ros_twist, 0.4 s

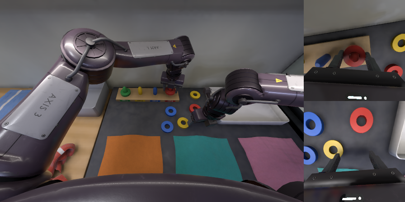R 378 -225 37, 17 2 -99, 14 -99 0, 80. L 574 -108 53, 17 -4 -99, -25 -97 0, 59. Base. Head 0 52. Camera 131 -3 522, 61 0 -79, 0 -100 0

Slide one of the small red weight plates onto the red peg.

right_twist: {linear: {x: 0.000, y: 0.000, z: 0.000}, angular: {x: 0.00, y: 0.00, z: 0.00}}
right_gripper: {position: 0.080}
left_twist: {linear: {x: 0.001, y: -0.001, z: -0.025}, angular: {x: 0.00, y: 0.00, z: 0.00}}
left_gripper: {position: 0.051}
cmd_vel: {linear: {x: 0.000, y: 0.000}, angular: {z: 0.000}}
head: {pan: 0.00, tilt: 0.00}
